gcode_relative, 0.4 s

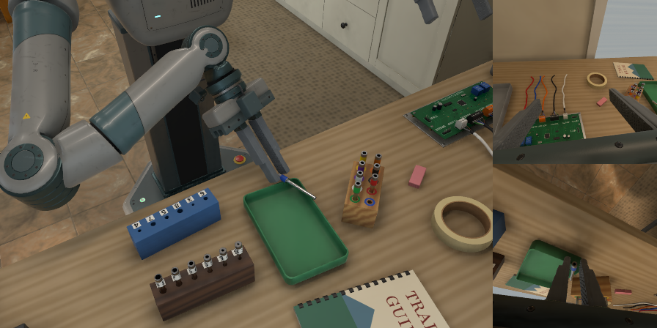R 541 -10 38, 60 21 -77, -33 94 0, 18. L 525 392 234, 82 -18 -54, -9 -98 19, 128. Camera 1022 -307 650, -62 30 -72, 48 88 -4

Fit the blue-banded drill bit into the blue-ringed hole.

T1 G91 G1 X-0.2 Y-0.5 Z-2.4 A0.0 B-0.2 C0.1 S17.6
T2 G91 G1 X0.1 Y0.0 Z0.0
